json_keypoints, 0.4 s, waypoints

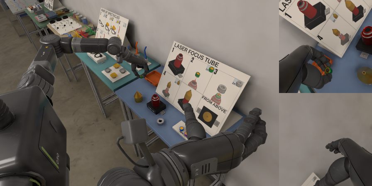R 468 -210 473, 59 79 -18, 80 -59 6, 96, tips 15 -12 123, 21 106 124, 4 106 125, -13 107 122, -28 104 102. L 452 444 112, 0 -1 -100, -98 18 0, 12, tips 15 -34 124, 24 -61 125, 6 -60 125, -10 -42 57, -22 -42 51. Base. Camera 298 -415 756, 11 74 -66, 95 -27 -14
{"right": {"points": [396.6, -304.7, 493.7, 421.0, -176.0, 469.3, 514.2, -244.6, 476.1], "thumb": [15.0, -12.0, 123.1], "index": [21.1, 105.6, 124.2], "middle": [4.0, 106.3, 125.3], "ring": [-12.5, 106.7, 121.6], "little": [-28.1, 104.4, 102.2]}, "left": {"points": [452.1, 445.3, 232.2, 436.6, 447.1, 112.2, 468.2, 441.4, 112.3], "thumb": [15.2, -33.5, 123.7], "index": [24.2, -61.3, 125.5], "middle": [5.7, -59.9, 124.9], "ring": [-9.8, -41.9, 56.5], "little": [-21.9, -41.7, 51.4]}, "base": [0.0, 0.0, 0.000]}

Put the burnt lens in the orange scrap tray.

{"right": {"points": [397.9, -304.7, 493.2, 422.3, -176.0, 468.9, 515.5, -244.6, 475.5], "thumb": [14.9, -12.0, 123.1]}, "left": {"points": [516.0, 490.9, 199.5, 505.9, 492.5, 79.5, 525.6, 489.1, 79.5], "thumb": [16.7, -42.5, 120.6], "index": [23.0, -55.2, 123.6], "middle": [5.8, -56.3, 123.6], "ring": [-9.8, -42.7, 55.7], "little": [-21.3, -40.9, 52.0]}}
